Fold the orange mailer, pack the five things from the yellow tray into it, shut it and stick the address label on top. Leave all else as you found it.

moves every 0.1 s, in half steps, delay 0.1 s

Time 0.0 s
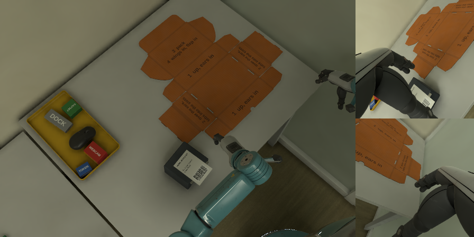C567 R631807404500600500451500587096t515488623i521606624m504606625e689802348 L541801346500600500549500413096t515512623i521394624m504394625e505772272

hold
Re485508494
Re462520483
Re445526476
Re439524475
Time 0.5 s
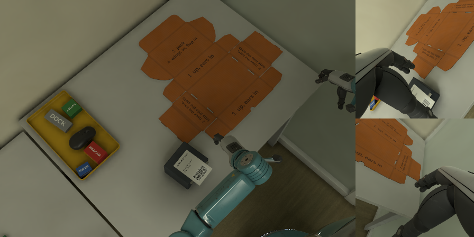C567 R631807404500600500451500587096t515488623i521606624m504606625e682805345 L541801346500600500549500413096t515512623i521394624m504394625e505772272

Re438520477
Re439516478
hold
hold
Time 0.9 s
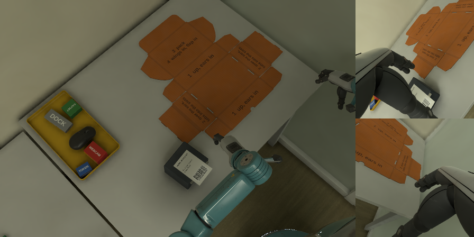C567 R631807404500600500451500587096t515488623i521606624m504606625e671809341 L541801346500600500549500413096t515512623i521394624m504394625e505772272

hold
R454508533512492508500t500502501i500498501m500497500e504496506 L466514518507500504500t500498501i500502501m500503500
R407516562522482518500t500508501i500492501m500492500e491494509 L430530536516498508500t500492501i500508501m500508500
R387522575527478523500t500511501i500489501m500488500e492490516 L413538543519498512500t500489501i500511501m500512500
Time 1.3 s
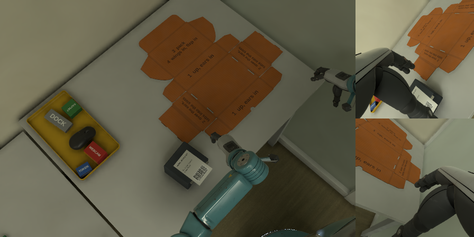C567 R621809411494600507446491584096t515491624i521602625m504603625e670808342 L534804350497600505549506413096t515509624i521398625m504397625e504773269

R387522575527478525500t500512500i500487500m500488500e488488519 L413536543519498512500t500488500i500513500m500512500
R392522575529480526500t500512500i500489500m500488500e484482523 L415536542520498510500t500488500i500511500m500512500
R390522574529480526500t500503500i500499500m500499500e480476530 L415536542520498510500t500497500i500501500m500501500
R390522574527478525500t500515500i500491500m500494500 L414536541520498513500t500485500i500509500m500506500
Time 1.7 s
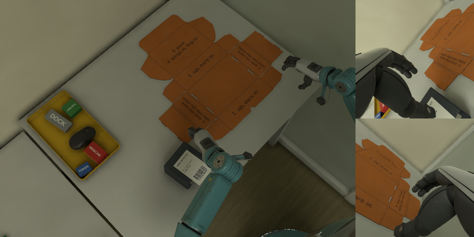C567 R597813427475594524438465570070t515504624i521589626m504590625e667804348 L515812360489598518550521416070t515496624i521411626m504410625e503775263

R395524572527478525500t500505500i500496500e463460542 L417536538519498512500t500495500i500504500
R419518557523484521500t500503500e472458542 L434528531516500508500
R445512541517490515500t500505500i500496500m500497500e478462534 L455522522512500506500t500495500i500504500m500503500
R455510531512492511500t500498500i500500499e476462528 L464516517511500505500t500502500i500500499m500501500
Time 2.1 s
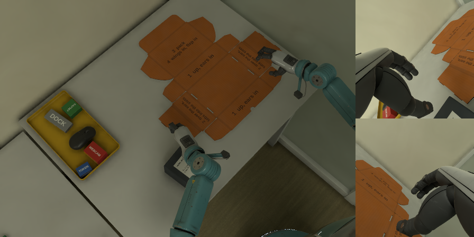C567 R579817440459585534436447555059t515511624i521584626m504585625e660795356 L501818367483594529548533419058t515489624i521416626m504415625e504777262

R456510529512492511500t500498500i500501500m500499500e466458527 L466516518509498505500i500499500
R463508528511492510500i500502500e463458524 L469514516507498504500i500498500
R482504518e477474515 L484508510
R495500506502500501500e493490505
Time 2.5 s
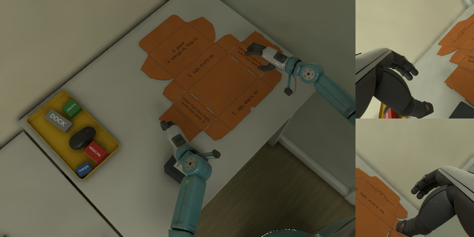C567 R571819445452580537437439548060t515509624i521585625m504585625e653787361 L495821370480592533548538421060t515491624i521415625m504415625e505779263

R500498500
hold
hold
B502499500
B509497500
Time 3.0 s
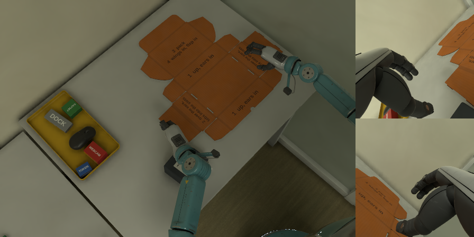C567 R571819445452579537437439549060t515509624i521585625m504585625e654787361 L495821370480592533548539421060t515491624i521415625m504415625e505779263

R500502500 L500500500 B521493500
B534488499
B545483499
B553481499
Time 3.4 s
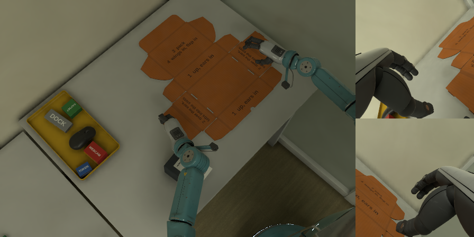C567 R569818456452579538437439549060t515509624i521585625m504585625e651787375 L493820382480592533548539421060t515491624i521415625m504415625e502779277

B556480499
B555480499
B551481500
B544484500
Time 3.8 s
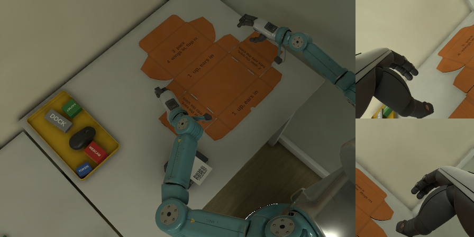C567 R566819483452580537437439549060t515509624i521585625m504585625e647787401 L489821408480592533548538421060t515491624i521415625m504415625e498779303

B533488500
B521493499
L500498496
hold
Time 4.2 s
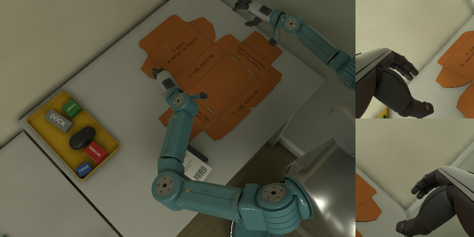C567 R564819497452580537437439549060t515509624i521585625m504585625e646787412 L487821422481592533548538421060t515491624i521415625m504415625e496779314

hold
hold
hold
hold
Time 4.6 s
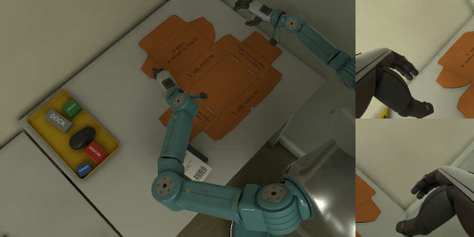C567 R564819496452579538437439549060t515509624i521585625m504585625e646787411 L487821421480592533548538421060t515491624i521415625m504415625e496779313

hold
R500502500 L500502500
R500512500e498514499 L500512500e510530498
R500528500e500536500 L500528500e520568497
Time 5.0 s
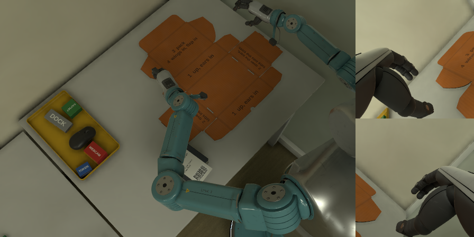C567 R564819496452579538437439549060t515509624i521585625m504585625e646788411 L487821421480592533548539421060t515491624i521415625m504415625e497781313

R499548502498500499500e500552500 L500546500e524590497
R500556504e501558503 L499554502e525594499
R499552502e504558505 L499554502500500500500e522586500
R500546500e507558504 L500548500e520578501
